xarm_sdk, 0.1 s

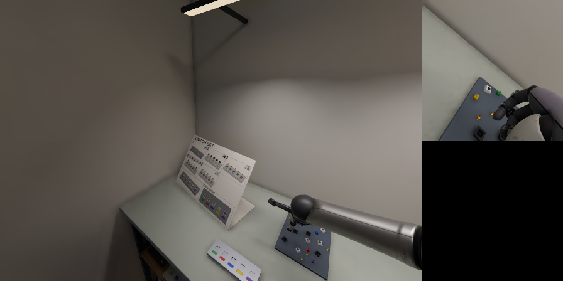R 587 -267 60, 9 11 -99, 74 -68 0, 21, tips 14 16 90, 14 63 91, 5 37 62, -9 34 55. Base. Camera 144 5 563, 93 7 -36, 7 -100 0
arm.set_servo_cartesian([586.7, -267.1, 60.1, -179.8, -8.0, 47.4])
arm.set_gripper_position(220)
arm.move_thumb(13.8, 16.2, 90.4)
arm.move_index(13.7, 62.7, 91.3)
arm.move_middle(5.1, 36.5, 62.3)
arm.move_ring(-8.5, 34.0, 55.5)
base.move(0.0, 0.0, 0.0)

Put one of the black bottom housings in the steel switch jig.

arm.set_servo_cartesian([599.4, -292.4, 40.0, -180.1, -8.1, 47.3])
arm.set_gripper_position(221)
arm.move_thumb(13.8, 16.0, 90.4)
arm.move_index(13.7, 62.8, 91.3)
arm.move_middle(5.1, 36.5, 62.4)
arm.move_ring(-8.5, 33.9, 54.8)
base.move(0.0, 0.2, 0.0)
